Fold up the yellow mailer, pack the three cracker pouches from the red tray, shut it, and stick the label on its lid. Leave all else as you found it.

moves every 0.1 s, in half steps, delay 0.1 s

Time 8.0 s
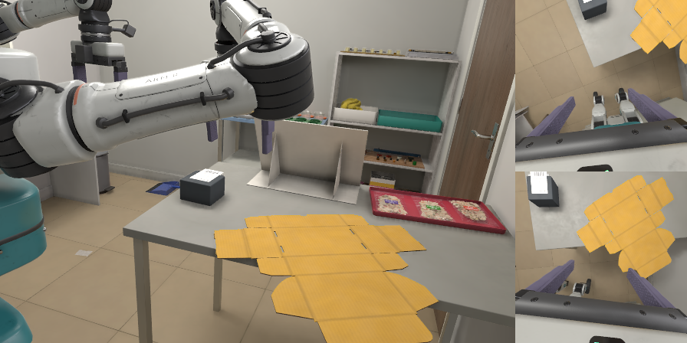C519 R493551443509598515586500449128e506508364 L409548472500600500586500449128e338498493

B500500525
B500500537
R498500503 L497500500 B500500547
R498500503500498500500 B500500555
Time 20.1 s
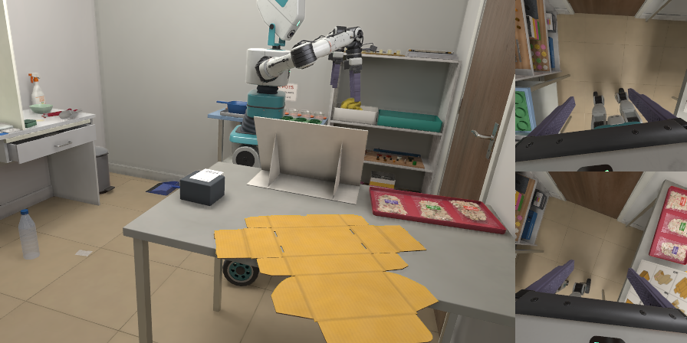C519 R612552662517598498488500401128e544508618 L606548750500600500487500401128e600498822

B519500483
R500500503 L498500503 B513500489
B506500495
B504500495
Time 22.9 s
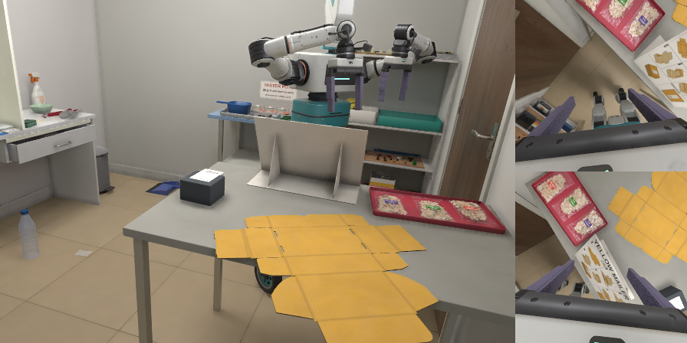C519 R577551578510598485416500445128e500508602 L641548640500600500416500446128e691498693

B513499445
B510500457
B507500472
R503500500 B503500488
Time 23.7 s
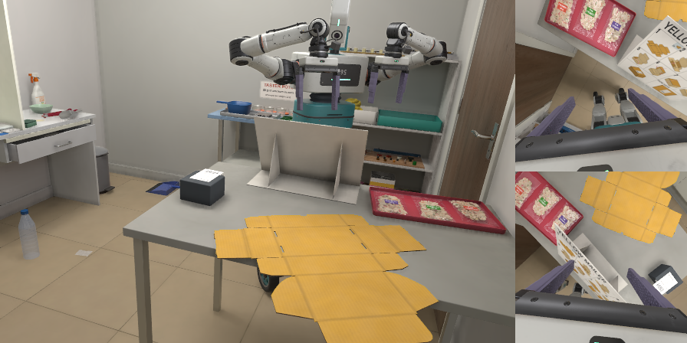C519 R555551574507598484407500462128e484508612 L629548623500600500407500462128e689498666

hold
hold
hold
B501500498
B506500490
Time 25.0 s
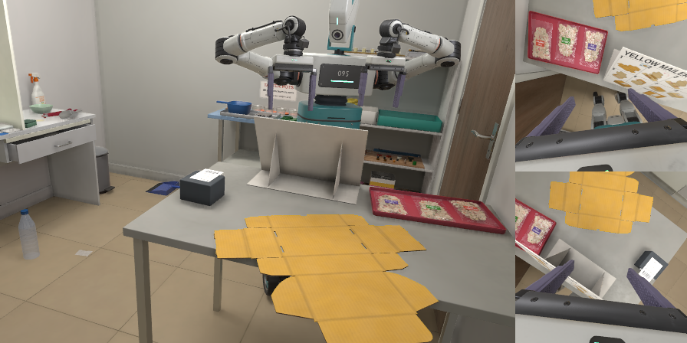C519 R524551563502598483401500490128e465508621 L609548589500600500401500490128e676498608

L498502499 B544497426
B541497429
B538497434
B534498442
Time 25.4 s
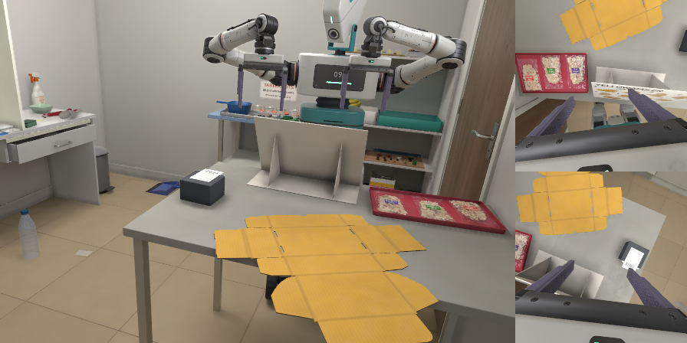C519 R498551561498598483401500512128e454508630 L587548567500600500401500512128e657498572

L502498501 B529499452
B522499462
B515500474
R502498501 B507500487
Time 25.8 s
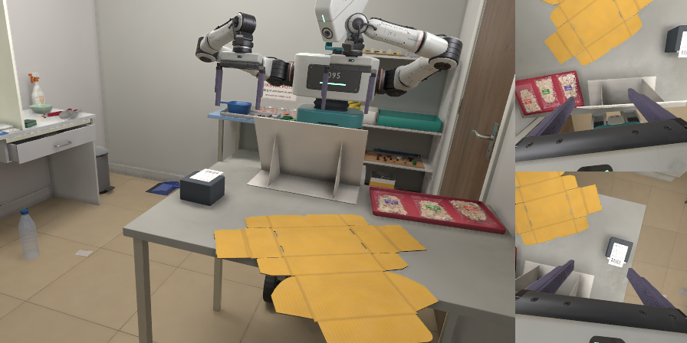C519 R482552562496598483403500526128e449508636 L571548556500600500403500526128e644498553

R506498499 L504500501
hold
hold
hold
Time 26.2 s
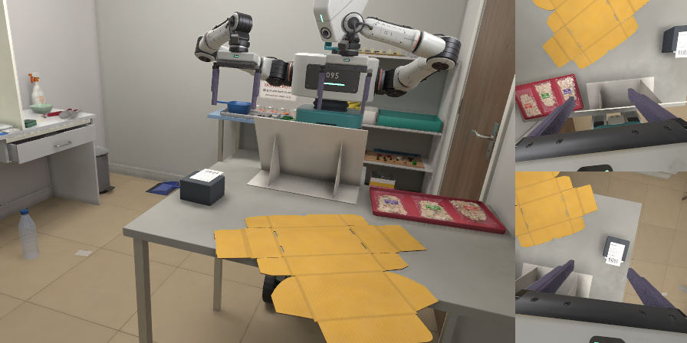C519 R482551562495598483404500527128e449508635 L570548556500600500404500527128e643498553

hold
Re502490504
Re504476511
Re506470512
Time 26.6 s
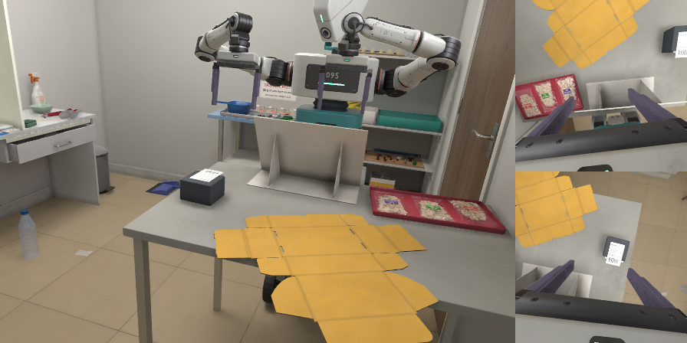C519 R482551562495598483404500527128e449505637 L570548555500600500404500527128e643498553

Re507468513
Re509466515
Re512464514
Re513464513
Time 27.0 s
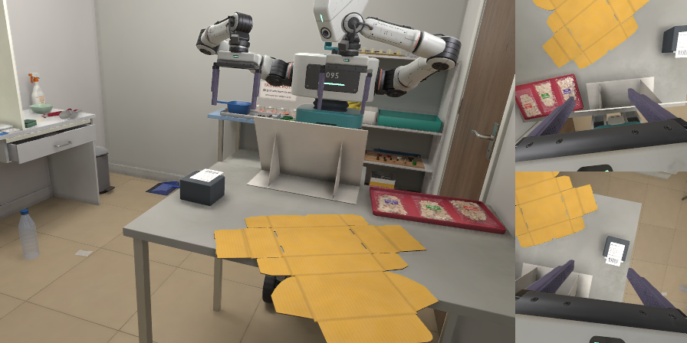C519 R482551562495598483404500527128e451498639 L570548555500600500404500527128e643498553

Re513464513
hold
hold
hold
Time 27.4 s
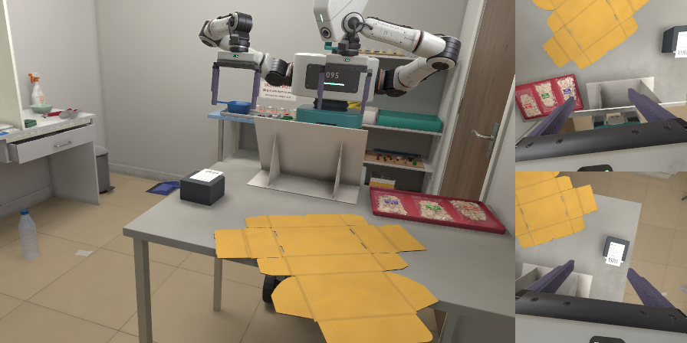C519 R482551562495598483404500527128e453493641 L570548556500600500404500527128e643498553

hold
R508502483499502504500e513484483 L503502487500514500500
R517506462498504509500e526474460 L505504474497530500500
R526510437496506515500e539468437 L510508457494548501500
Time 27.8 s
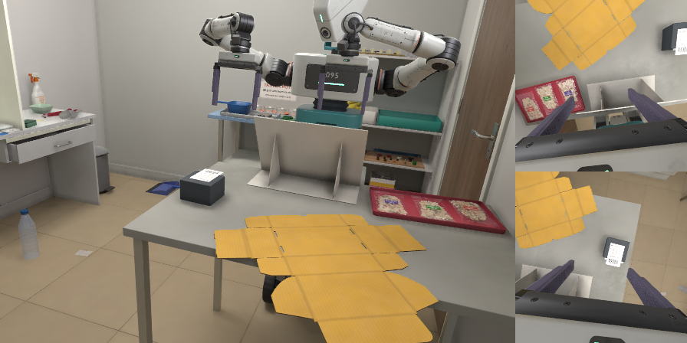C519 R483552558492598483404497528128e455491637 L571549553500600499407500537128e644499552

R532514423495506519500e550470422 L510510447494562501500e512508497
R534520417492506519500e554476420 L511514443494566498500e514502501
R534528417488504516500e554488428 L513518441494568498500e514510498
R532536419485504513500e547498436 L511524443492568497500
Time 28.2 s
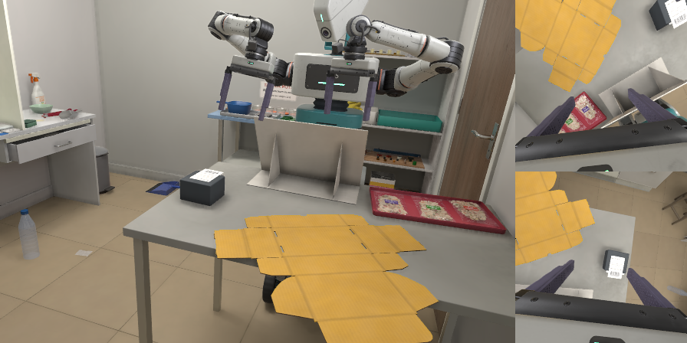C519 R490556541478595479407486533128e467486620 L573552541499600496436503576128e647501552

R533542422483504512500e545506439 L511530443492568497500
R530548425483502509500e540512445 L511536443492568497500
R531554428482500507500e534520450 L511544443492568497500
R531558430480498502500e528526454 L511550443492568494500
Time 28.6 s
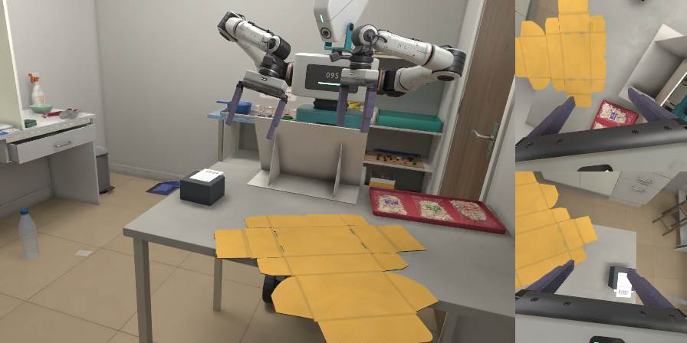C519 R497567525471590468409483537128e477488607 L576560528498600491482508598128e649508550

R529562434482498501500e526530457 L511556443492566494500
R528566438483498499500e525536458 L511564443491566493500
R529568439484496498494e518548461 L511570443491568493500
R527570442486496495500 L511578443492568491500
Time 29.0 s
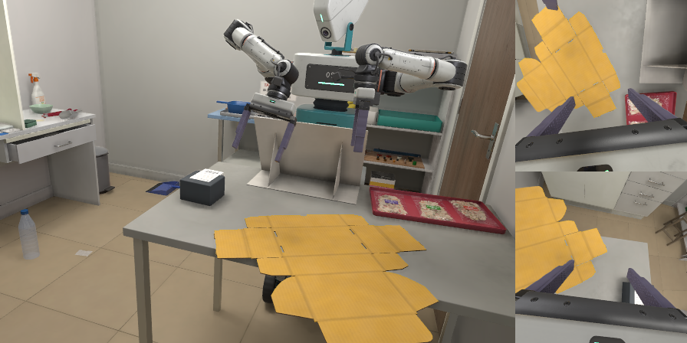C519 R503579512471586458408487537128e481494599 L578572517498599487526513596128e650513549

R524572446488496493486 L511584443493566489490
R526574447488496493500e509564472 L512588446493564489500
R525574448488494493489e505576474 L510592447490562490481
R522576452489494491500e511572476 L509594449490560490500
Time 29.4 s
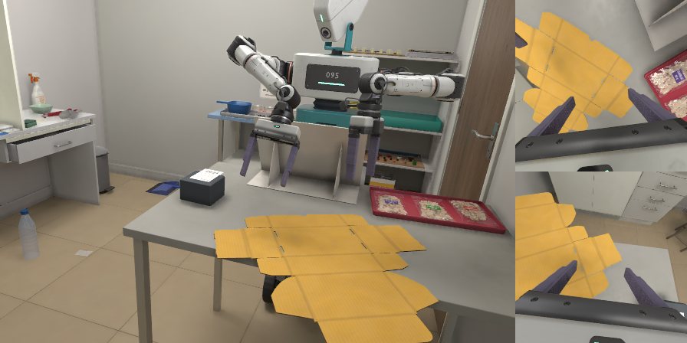C519 R509595500476583450407494535105e485507591 L580590505498599483569514571128e650522548

R521578453492496491485 L510594452493558489464
R523580454492496491500 L510596452494554488500
R523578457492494491493 L509594456493550489491
R517562465493496492500 L507576465493542492500e483532499
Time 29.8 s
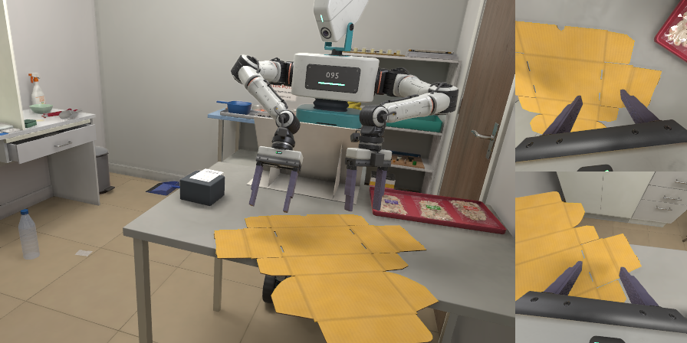C519 R515614489484582444405503531083e491526585 L583614493498598479595508531083e646535547

R510542475496498495500 L504552475495530494500e489516501
R505522486 L503526487497516498500
hold
hold
